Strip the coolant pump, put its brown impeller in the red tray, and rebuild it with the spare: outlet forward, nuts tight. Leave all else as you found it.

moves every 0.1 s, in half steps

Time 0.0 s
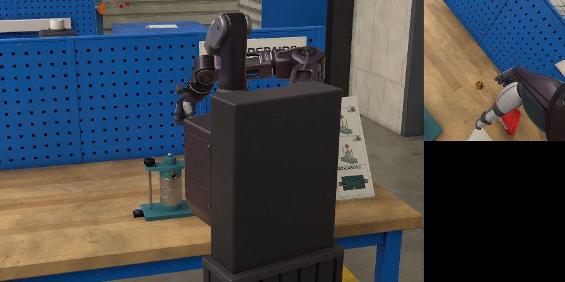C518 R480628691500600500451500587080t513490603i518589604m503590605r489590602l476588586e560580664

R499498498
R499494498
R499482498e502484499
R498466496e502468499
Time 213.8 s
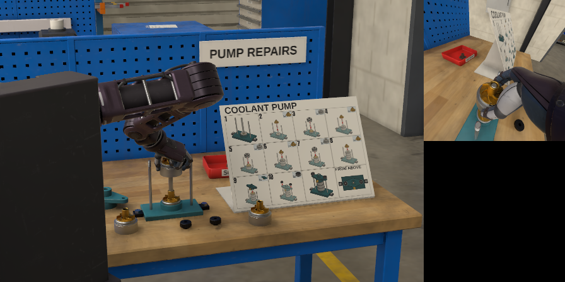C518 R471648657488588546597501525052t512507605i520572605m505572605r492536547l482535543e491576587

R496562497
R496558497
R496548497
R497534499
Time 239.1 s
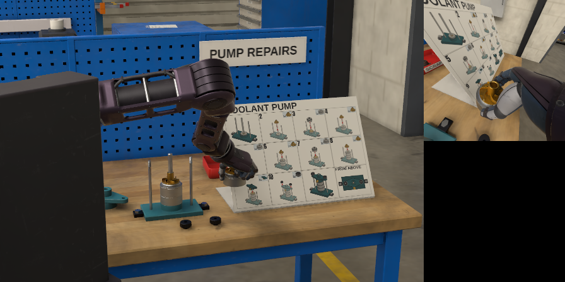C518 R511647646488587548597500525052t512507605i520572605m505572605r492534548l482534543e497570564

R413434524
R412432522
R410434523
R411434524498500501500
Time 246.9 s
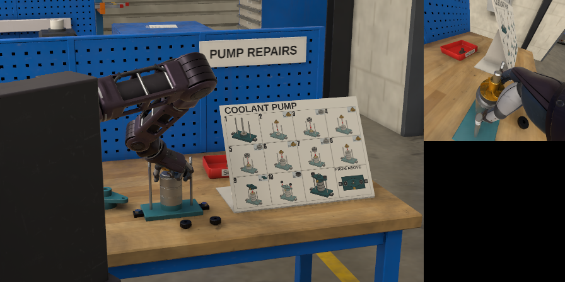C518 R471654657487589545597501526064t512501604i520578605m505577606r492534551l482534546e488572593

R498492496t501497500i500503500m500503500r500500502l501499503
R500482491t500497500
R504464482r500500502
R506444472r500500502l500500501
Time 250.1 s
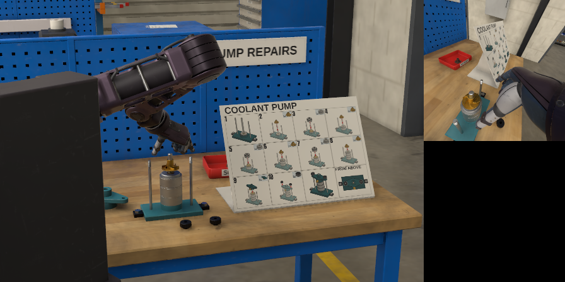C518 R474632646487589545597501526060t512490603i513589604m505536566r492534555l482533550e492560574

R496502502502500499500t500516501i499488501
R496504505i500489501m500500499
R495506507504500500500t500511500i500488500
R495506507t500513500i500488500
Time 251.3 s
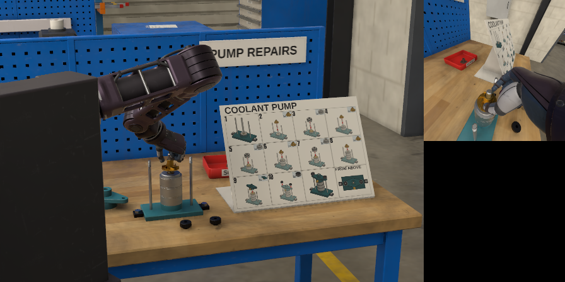C518 R471640656488587548597500526017t513518605i513558605m505537562r492534555l482533550e490567586

R497510506t500505500i500497501m500500501
Rt500505500i500495500
R497500499t500505500i500494500
R497500499t500505500i500493500
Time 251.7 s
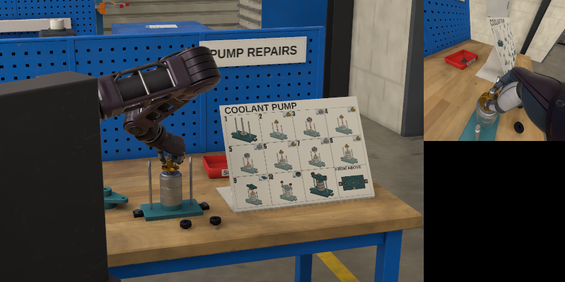C518 R471642657488587548597499526008t513524605i513554606m505536563r492534555l482533550e490568587

Rt500505500i501494500
Rt500505500i501493500
Rt500502499i501496499
Rt500505498i501492497m500500499r500500499
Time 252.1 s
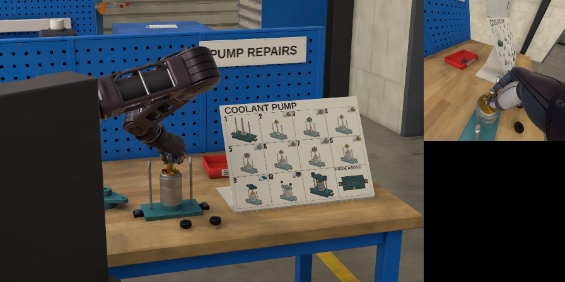C518 R471642657488587549597499526003t513528605i513549607m505537563r492534555l482533550e490568587

Rt500509497i501490496m500500497r500500497l500500498
Rt500504499i500495499m500500499r500500499l500500499
Rt500499501i500501501m500500501r500500501l500500501
Rt500497501i500503501l500500501
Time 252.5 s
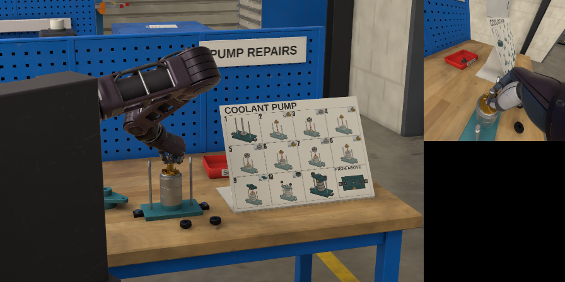C518 R471642657488587549597499526003t513527605i513550607m505536562r492534554l482533549e490568587

Rt500495500i500504500
Rt500490500i500511499
Rt500493500i500511498
Rt500498500i500506499
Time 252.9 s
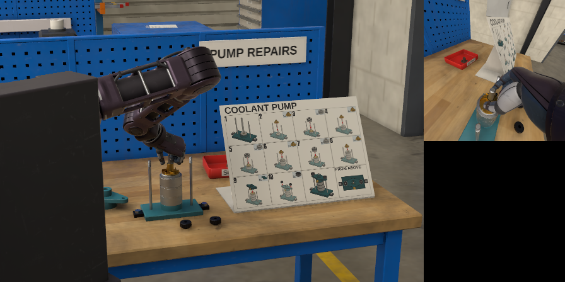C518 R471642657488587548597500526016t513519605i513560605m505537563r492534555l482533550e490568587

Ri499500500
R498494496t499499499i499501500
R501486493t500498500i500501500
R503474485i500501500
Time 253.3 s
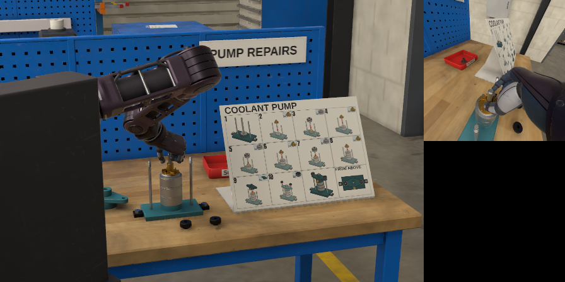C518 R471640656488587548597500526017t513519605i513561605m505537562r492534555l482533550e490567586

R503460476
R505448470
R506440468e513476448
R505446470
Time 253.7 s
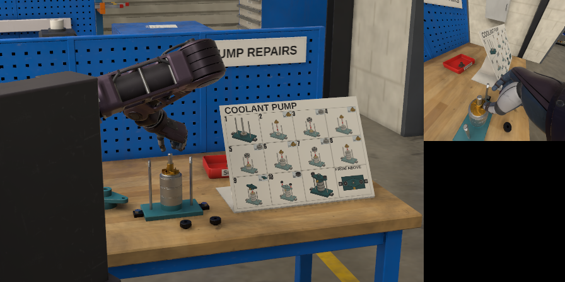C518 R473629650488587549597499526018t513518605i513561606m505537562r492534555l482533550e492562578

R503462480
R502480490
hold
hold
R497500499
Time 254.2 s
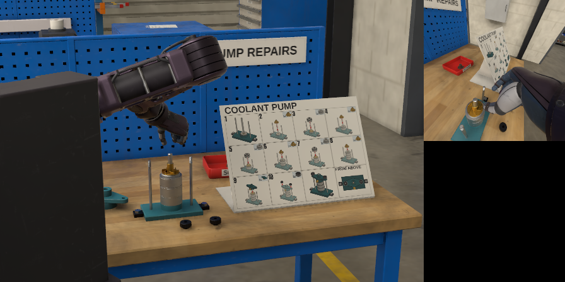C518 R473626648488587548597500526018t513518605i513561606m505537562r492534555l482533550e493560573

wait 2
Rt500497500i500504500m500500503
Rt499488501i502513501m499504518
Rt500478500i505522500m498523536
Rt500476498i505523498m499544537
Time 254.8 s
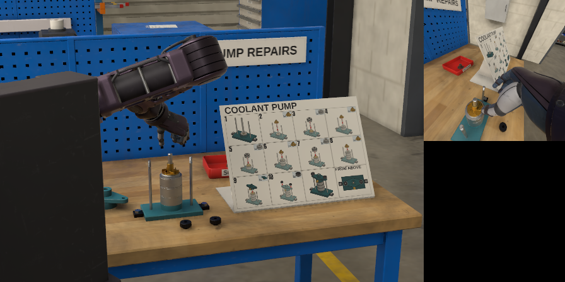C518 R473626648488587548597500526037t512507606i515574607m504541582r492534555l482533550e493560573

Rt500482497i505515498m501547523
Rm502532507
Rt500496499m501515500
hold
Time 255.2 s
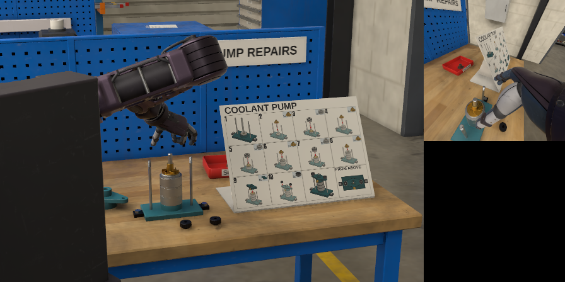C518 R473626648488587548597500526080t512490603i519589604m505588606r492534555l482533550e493560573

hold
R492500502499496498500t500506502i500495501m500495500
R487500505496492497500
R476502510494482494500t500505501i500496500m500495500
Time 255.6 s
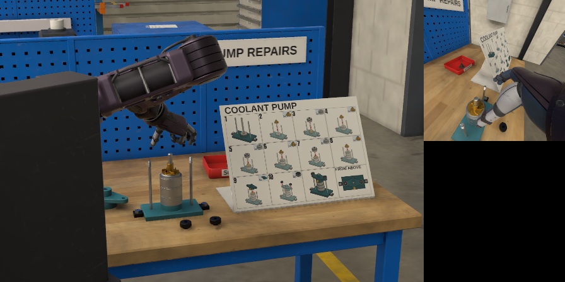C518 R472626649487587547596499528079t512493604i519585605m505586605r492534555l482533550e493560573

R468504512493474490500t500505501i500499500m500499500
R459510517492470489500t500509501i500497501m500498500r500500498l500500499
R452518521491466487500t500499500i501500500m500499500r500500501l500500501
R447526524489464488500t500497499r500500501l500500501
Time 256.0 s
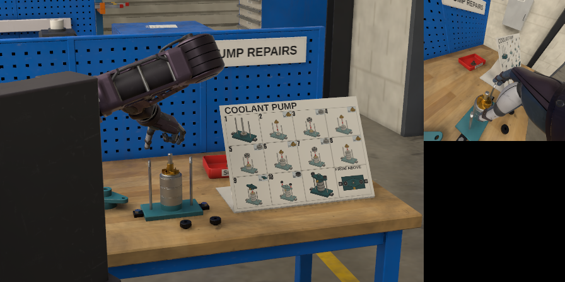C518 R465628652485591539588494548070t512500606i520582606m505583605r492534554l482533549e491560579

R445530525489466488500
R446532522492470489500
R451532519493474490500
R459526517494476492500
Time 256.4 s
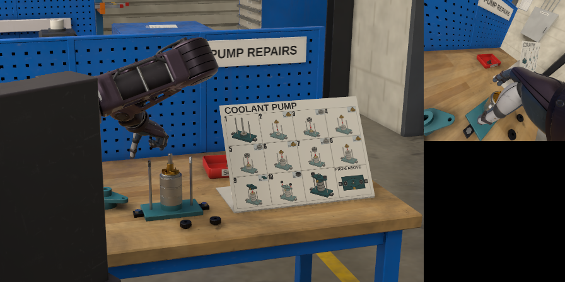C518 R454635657485595529574492566075t512495604i520583605m505583605r492534556l482533550e488564589

R465524514494478494500
R463526515494474492500
R457530518492468489500
R449534520491466487500
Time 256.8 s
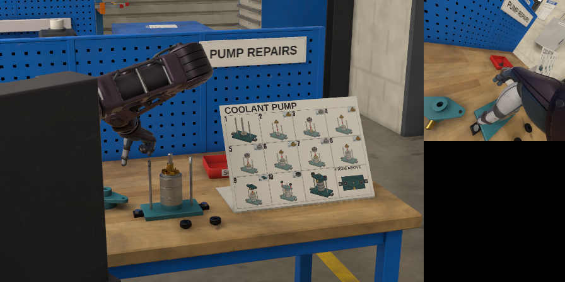C518 R448640660486596522562492578075t512495604i520583605m505583605r492534556l482533550e485567595

R449536520491466487500
R449536520489464488500
R450536522489464488500
R449536520491466487500
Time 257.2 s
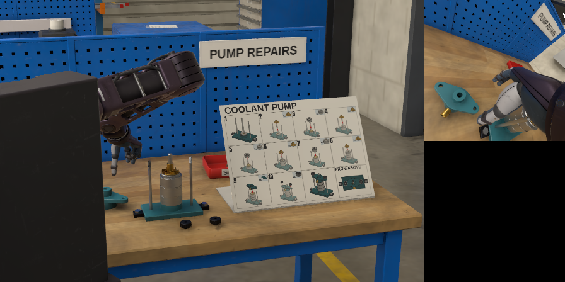C518 R438648664490599511539494592075t512495604i520583605m505583605r492534556l482533550e480574604

R451534519492466489500
R453532518492466489500
R459528517493470490500
R468522512494478492500
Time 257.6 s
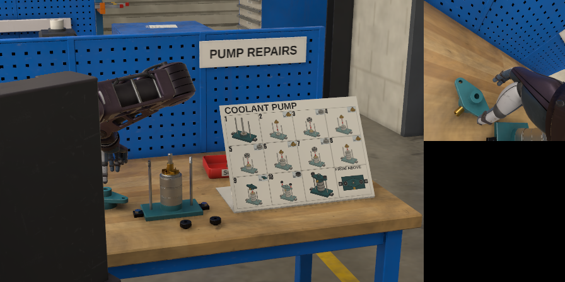C518 R428656669498600502513498599075t512495604i520583605m505583605r492534556l482533550e475581610

R479514507495488496500
R488506502499494498500
hold
R497500499
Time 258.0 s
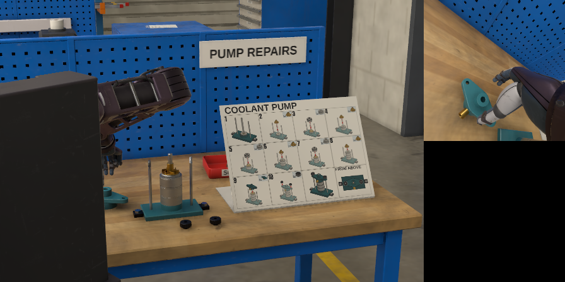C518 R425658670500600500507500600075t512495604i520583605m505583605r492534556l482533550e473583612

hold
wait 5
R501498497
hold
hold
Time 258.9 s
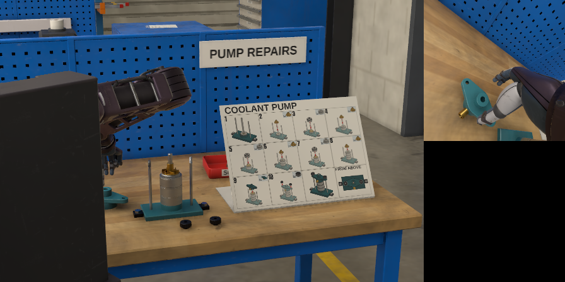C518 R425658670500600500507500600075t512495604i520583605m505583605r492534556l482533550e474583611

hold
R499508498
R499520498
R499538498
R500550500500502500500
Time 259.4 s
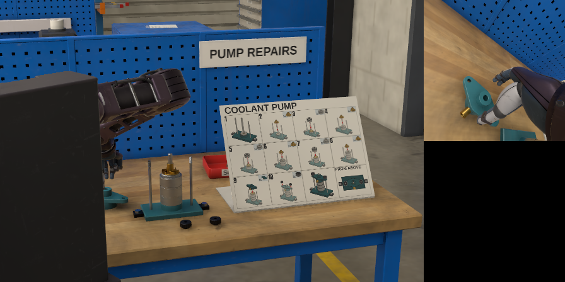C518 R425662670500600500507500600075t512495604i520583605m505583605r492534556l482533550e472585612

R499550498
R499540498t500506500i500494500m500495500
R499528498
R499520498t500505500i500495500m500495500
